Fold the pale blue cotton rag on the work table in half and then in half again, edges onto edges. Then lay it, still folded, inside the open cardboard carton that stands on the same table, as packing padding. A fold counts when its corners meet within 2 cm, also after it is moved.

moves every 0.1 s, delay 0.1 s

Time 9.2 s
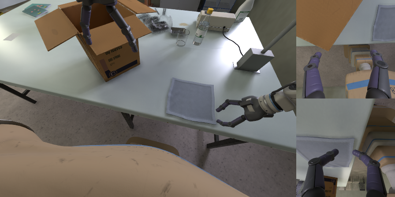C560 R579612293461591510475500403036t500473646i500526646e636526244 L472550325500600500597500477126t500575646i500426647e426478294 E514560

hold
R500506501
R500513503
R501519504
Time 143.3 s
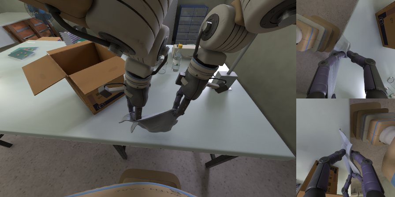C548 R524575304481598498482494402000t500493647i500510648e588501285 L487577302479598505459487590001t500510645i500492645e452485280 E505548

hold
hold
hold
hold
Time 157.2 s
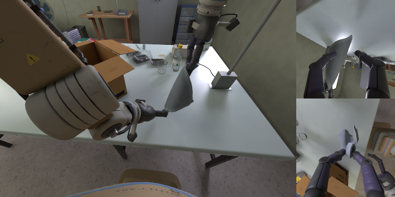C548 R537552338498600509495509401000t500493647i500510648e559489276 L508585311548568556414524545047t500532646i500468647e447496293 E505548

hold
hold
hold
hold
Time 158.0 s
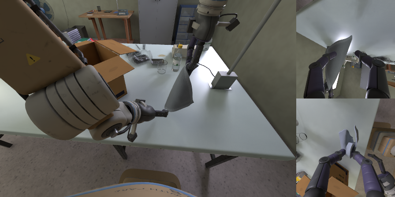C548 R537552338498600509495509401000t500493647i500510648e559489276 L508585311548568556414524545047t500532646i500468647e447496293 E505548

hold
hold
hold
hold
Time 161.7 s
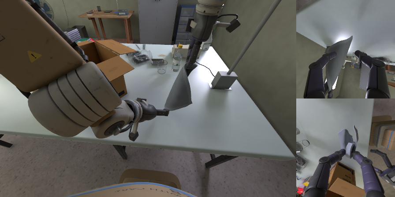C548 R536552338499600508475508403000t500493647i500510648e556491277 L509585312548568556414524544047t500532646i500468647e446496294 E505548

R499499499500515502500 L502497500
R499499499499516502500 L503497500499499500500
R499499499499516502500e497503501 L503497500
R499499499500517501500 L502498500499499500500
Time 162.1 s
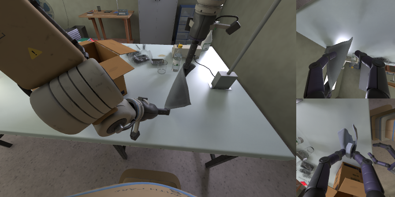C548 R536552338498600508455506411000t500493647i500510648e555491277 L510584312547569555413525542047t500532646i500468647e446496294 E505548

R499498498500518502500 L502498500
R499499499500518502500e499503503 L503497500499499500500
R499499499500518502500 L503497501
R499499499500519502500e500501501 L503497501499499500500
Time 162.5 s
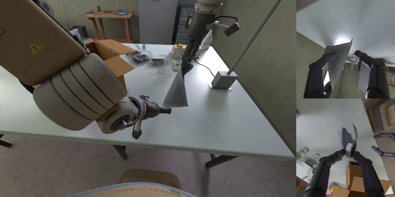C548 R535552339498600508434505425000t500493647i500510648e555491278 L511584313546570555413526541047t500532646i500468647e446496294 E505548

R498499499500519502500 L503498500
R499499499501519502500e501500500 L503497500499499500500
R499499499501519502500 L503497500499499500500
R499499499501519502500e501501501 L503497500499499500500
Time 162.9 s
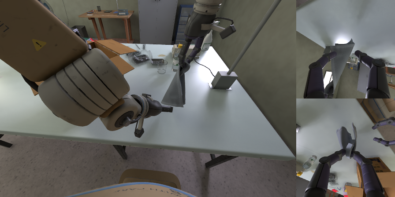C548 R535551339497600509416503446000t500493647i500510648e556491277 L512583313545571554412526540047t500532646i500468647e446496293 E505548

R498499499501519502500 L503497500499499500500
R499499499501519502500e500500501 L503497500
R499499499501518502500 L502498500499499500500
R499499499501517502500 L502498500
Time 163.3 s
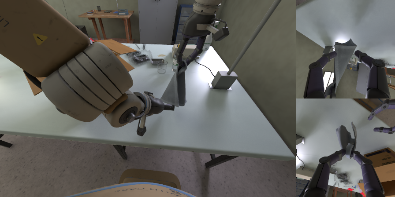C548 R534551339497599511404501471000t500493647i500510648e556491277 L513582314545571554411527538047t500532646i500468647e446496293 E505548

R498499499501517501500e498500500 L502498500499500500500
R498499499501516501500 L503497500499500500500
R498499499501515501500 L502497500499499500500
R499499499502514501500e500501501 L502498500
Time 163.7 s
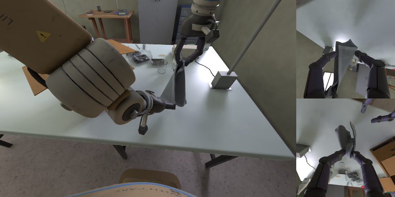C548 R533552340498599513400499494000t500493647i500510648e556491277 L514582314544572553411527537047t500532646i500468647e446496294 E505548

R499499499502513501500 L502498500499499500500
R499498498501512501500 L502498500
R499499499501511501500 L502498500
R499499499501510501500e498501500 L501498499
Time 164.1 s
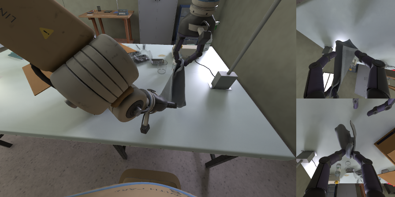C548 R533551340500599515401498513000t500493647i500510648e556491277 L515582315544573552411528536047t500532646i500468647e446496294 E505548

R500499498501508501500 L501498499
R500499498501507500500 L501498499499499501500
L501498499
L500498499500500500500
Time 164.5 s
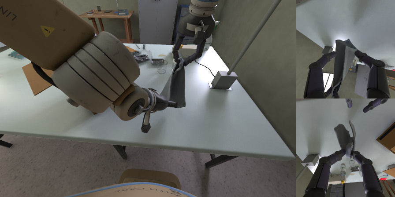C548 R532551340501599516403497524000t500493647i500510648e555490277 L515581315543574552410527535047t500532646i500468647e446496293 E505548

hold
hold
hold
hold
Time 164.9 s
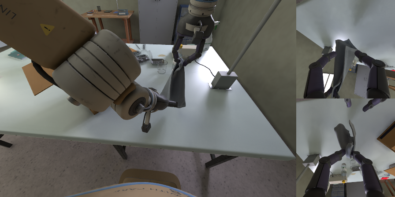C548 R532551340501599516403497524000t500493647i500510648e555490277 L515581315543574552410527535047t500532646i500468647e446496293 E505548

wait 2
L503503503501498501500t500499500
L506507509502497502500t500496499i500506499
L510510513503495503500t500496500i500504500
L510510516504495503500t500496499i500507499
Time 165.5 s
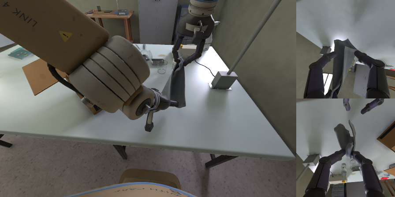C548 R533551340501599516403497524000t500493647i500510648e555490277 L518584319539574555408524532041t500529646i500472646e451498294 E505548

L509510516503495502500t500501500i500500501e519510500
L506508516502497501500t500500501
L503505515502498501500t500500501
L500504514
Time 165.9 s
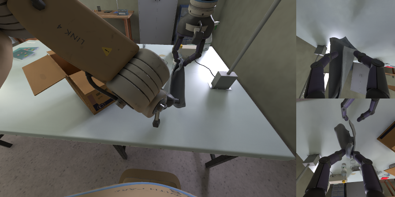C548 R532552340501599516403497524000t500493647i500510648e555490277 L520588326534573560406521528040t500529646i500472647e457502294 E505548

L499503512
L497502511
L495501509
L494501508
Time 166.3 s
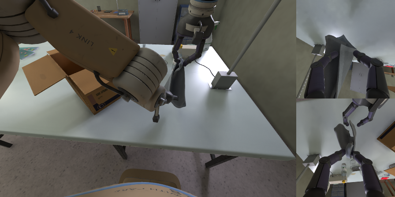C548 R532552340501599516403497524000t500493647i500510648e555490277 L519590331534573560406521528040t500528646i500472647e455504296 E505548

L494500506
L495500504
L497499502
hold
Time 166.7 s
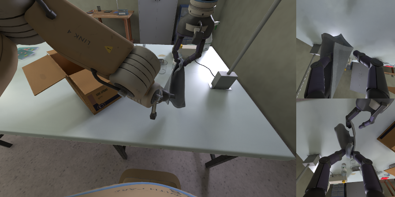C548 R532552340501599516403497524000t500493647i500510648e556490277 L517590334534572560406521528040t500528646i500472647e452505298 E505548

hold
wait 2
L499499498t500499499i500502499
L499498498499501500500t500495499i500507498
L500498498t500495500i500505500
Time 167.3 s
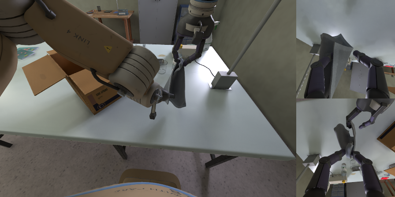C548 R532552340501599516403497524000t500493647i500510648e555490277 L517590333534573560406521528036t500527646i500474646e452505298 E505548

L502498498t500497499i500505499
L503498497t500497501i500503501
L503498497t500498499i500504499
L503498498t500494499i500509498
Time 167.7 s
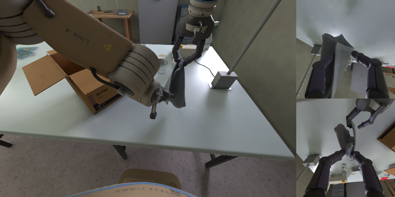C548 R532552340501599516403497524000t500493647i500510648e555490277 L518590333534573559406521529027t500522646i500479646e452505298 E505548

L502498498t500496500i500504500
L502498498
L502498498t500498501i500501501
L503498498t500496501i500503501
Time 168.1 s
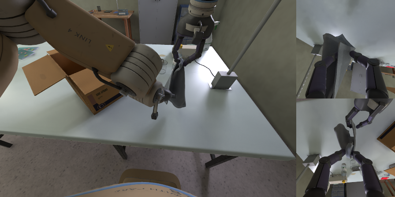C548 R532552340501599516403497524000t500493647i500510648e555490277 L519590333534573559406521529018t500518646i500483646e453505297 E505548

L503498498t500496500
L503498498t500495500i500504500
L502498498t500495500i500505500
Lt500497499i500505498
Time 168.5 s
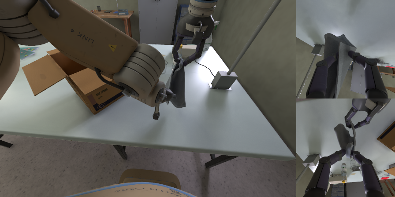C548 R532552340501599516403497524000t500493647i500510648e555490277 L521589332534573559406521528008t500512646i500487646e454505297 E505548

Lt500492497i500512495
Lt500488494i500518491
Lt500488495i500517493
Li500516493
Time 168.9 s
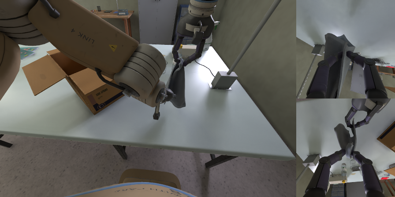C548 R532552340501599516403497524000t500493647i500510648e555490277 L521589332534573559406521529000t500509645i500492645e454505297 E505548

hold
hold
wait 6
R500500496499498500500 L498498497499502501500
R500501493499495500500 L496496496498505501500e489496501
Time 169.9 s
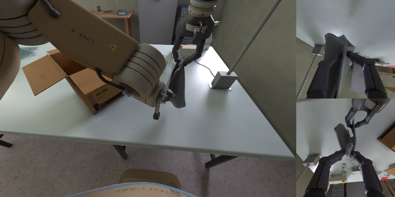C548 R532552340501599516403497523000t500493647i500510648e556490277 L521589332534573559407521529000t500509645i500492645e454505297 E505548

R500503491499492500500 L493495495497507502500
R500504490499491500500 L492495494497509503500
R500504490499490500500 L492495494496510503500
R499504489498489501500 L491495494496511504500
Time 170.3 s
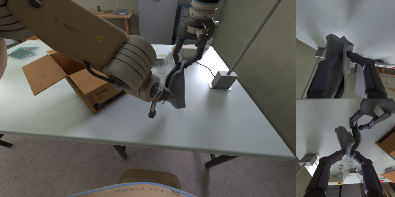C548 R532553337499599515401497513000t500493647i500510648e561489276 L518588330538577552409519538000t500509645i500492645e446502298 E505548

R499505488498487500500 L489494493495512505500
R500505486498487500500 L489493492495512505500
R500506485498486500500 L489493491495513505500
R500506485498485500500 L489493491495514506500
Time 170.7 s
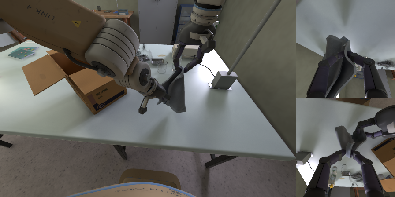C548 R532555333497599512400497495000t500493647i500510648e566487276 L514586327540582540416516551000t500509645i500492645e437501298 E505548

R499507485497484500500e507497498 L488493491495515507500
R499507485497484499500 L487493491495516507500
R500507484498483499500 L486493490496516508500
R499507484498483499500 L486493490496516508500
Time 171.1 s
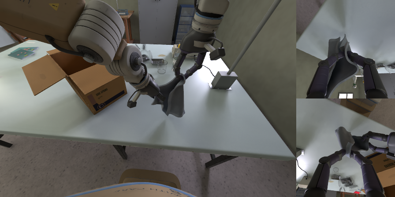C548 R532559327496600507404498472000t500493647i500510648e570486275 L509584323539588525428513568000t500509645i500492645e431499297 E505548

R500507483498483499500 L487492490496516509500e498491494
R499508483497482499500 L487492490496516509500
R499508483497482499500 L487492490497516509500
R499508483498482499500 L487493489498516509500
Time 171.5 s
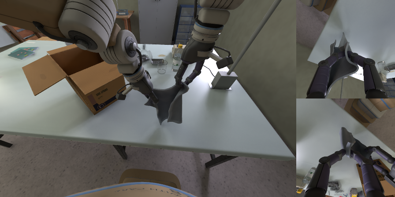C548 R532563320496600503414498449000t500493647i500510648e573486274 L503582319533594512444509582000t500509645i500492645e430495295 E505548

R499507483498482498500 L487493489499516510500
R499507483498482498500 L488493489499516510500
R499508483498482498500 L488492489499515510500
R500507484499483498500 L488493490500514509500
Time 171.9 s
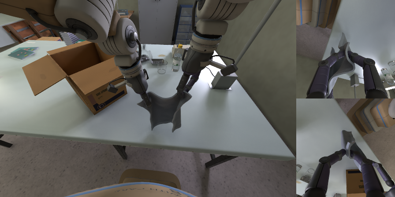C548 R531567314498600499430498428000t500493647i500510648e574485273 L497579315521598504463504593000t500509645i500492645e433491291 E505548

R499507485499484498500 L489494490500514508500
R499506486499485499500 L489494490500514508500
R499506486499486498500 L489494490501513508500
R499505487499487498500 L490494491502512508500
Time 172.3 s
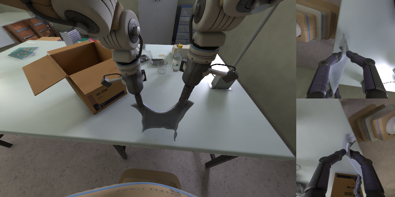C548 R531570308501600498448498414000t500494647i500510648e574484273 L492577311510599501482501598000t500509645i500492645e436487287 E505548

R499505487499487498500 L491494491502511507500
R499505488499488499500 L491495492501510506500e508492489
R499504490500490499500 L492496493501508506500
R499503491500491499500 L493496493501508505500
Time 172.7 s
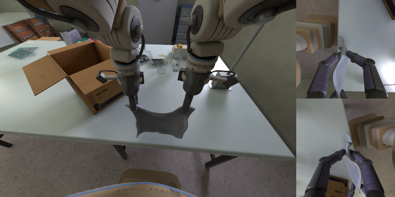C548 R531572303504600497464498407000t500494647i500510648e573484272 L488575308501600502498498600000t500509645i500493645e439484283 E505548

R500503492500492499500e496497497 L495496493501507504500
R499502493499493499500e496498497 L495497494501506503500
R500501495500496499500 L497498496501503502500
hold
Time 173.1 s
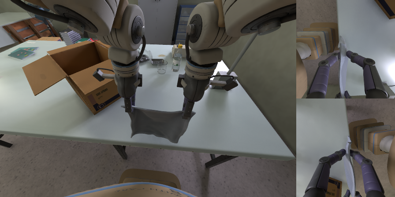C548 R531574301506600497475499403000t500494647i500510648e572483271 L486574306496600504507496600000t500509645i500493645e440482280 E505548

L500498499
hold
hold
hold
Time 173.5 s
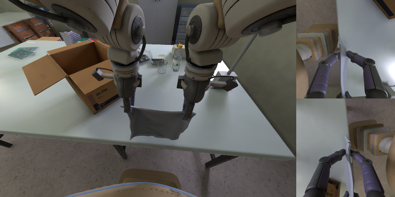C548 R531574301506600497475499403000t500494647i500510648e572483271 L486574306495600504507496600000t500509645i500493645e440482280 E505548

R499498499
hold
hold
hold
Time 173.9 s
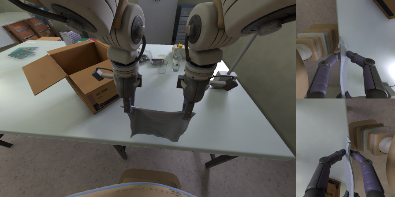C548 R531574301506600497475499403000t500494647i500510648e572483271 L486574306496600504507496600000t500509645i500493645e440482280 E505548

hold
hold
hold
hold
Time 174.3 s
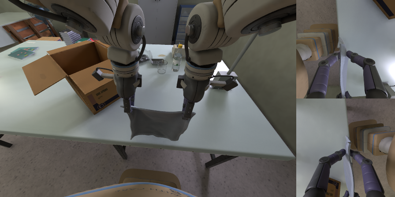C548 R531574301506600497475499403000t500494647i500510648e572483271 L486574306496600504507496600000t500509645i500493645e440482280 E505548

hold
hold
hold
hold
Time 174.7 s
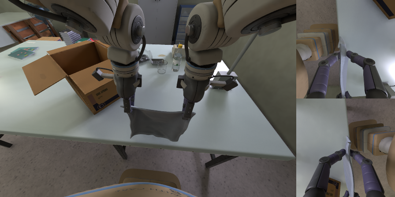C548 R531574301506600497475499403000t500494647i500510648e572483271 L486574306496600504507496600000t500509645i500493645e440482280 E505548

hold
hold
hold
hold
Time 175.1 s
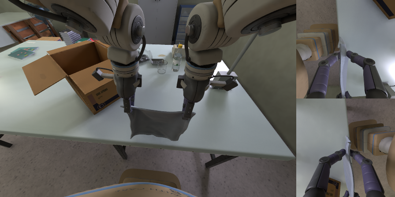C548 R531574301506600497475499403000t500494647i500510648e572483271 L486574306496600504507496600000t500509645i500493645e440482280 E505548

hold
R502504501500499500500 L500504500
R503511504501498501500 L501510502500501499500
R504516509501498501500 L502515506
R504517512501498501500 L502517511501501499500
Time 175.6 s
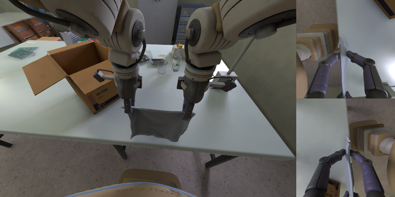C548 R531577302505600498477499403000t500494647i500510648e572485274 L486577307496600504508496600000t500509645i500493645e441484283 E505548

R504517515 L502517514501501498500
R503516517501499501500 L502516516502500498500
R502516518 L501516518502500498500
R502515519502500500500 L501515519502500499500
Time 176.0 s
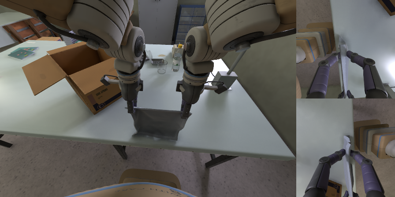C548 R533584309504600499478500402000t500494647i500510648e571490279 L487584314498600506508495600000t500509645i500493645e442489288 E505548

R501515519502500500500 L501515519502500499500
R502515519 L501515519503500499500
R502514518501500501500 L501514518
R502514519502500501500 L501514518502500498500
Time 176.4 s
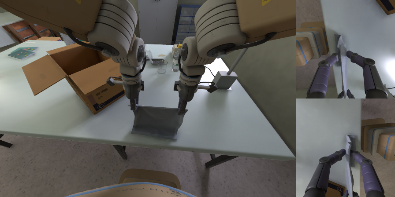C548 R534591317504600500478501402000t500494647i500510648e569495283 L488591322500600508508492599000t500509645i500493645e444494292 E505548

R502514519 L502513519502500498500
R501513519502500500500e495518513 L501513519502500499500e503518513
R501513518e497521514 L502513518502500499500e503521514
R502513518e498523514 L501514518502500499500e502522514
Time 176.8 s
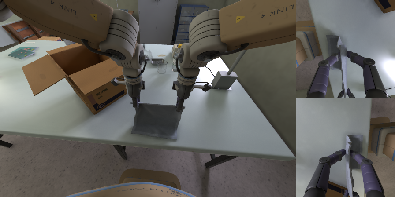C548 R534598326503600502478502402000t500494647i500510648e567502288 L488597330501600510508490599000t500509645i500493645e445501297 E505548

R502513518502500500500e497523512 L501513518e504520511
R501513518e496522511 L502513518502500499500e505520510
R501513518e493521509 L502513518e505522510
R502513518502500500500e493520508 L501512517502500500500e504523510
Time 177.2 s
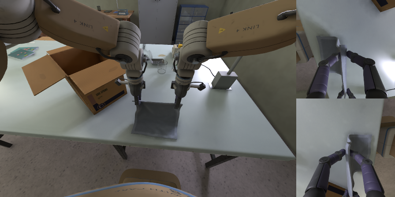C548 R535604334503600503478503402000t500494647i500510648e566511292 L489604338502599512508488599000t500509645i500493645e447509301 E505548

R501512516e494521508 L501511515502500500500e504523509
R501508512e496518506 L501508512
R500504506 L501504506
hold
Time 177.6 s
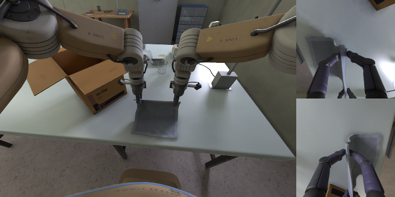C548 R535608340503600504478505403000t500494647i500510648e564517294 L490608344502599513508487599000t500509645i500493645e448515303 E505548

R500499498501500500500 L499499499501501499500
L499499499
L500499499501500500500
hold
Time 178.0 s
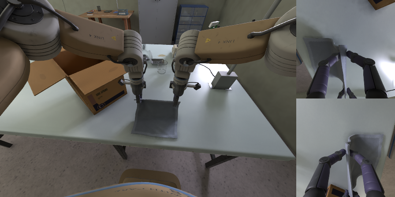C548 R535609340503600505478505403000t500494647i500510648e564517295 L490609345503599514509486599000t500509645i500493645e447515304 E505548

hold
hold
hold
R499499491500498500500 L498499492499501500500
R498500483500497500500 L497500484498501501500
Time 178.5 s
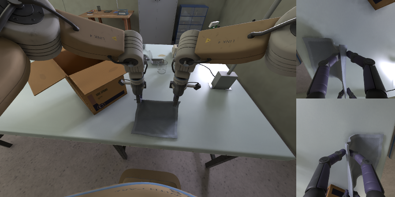C548 R535609340503600505478505403000t500494647i500510648e565517295 L490609345503599514508486599000t500509645i500493645e447515304 E505548

R497501476499496499500 L497501477498501501500
R497503473499496499500 L496503474497502501500
R496505474 L496506475497502501500
R497508474499498500500 L496509475497501501500
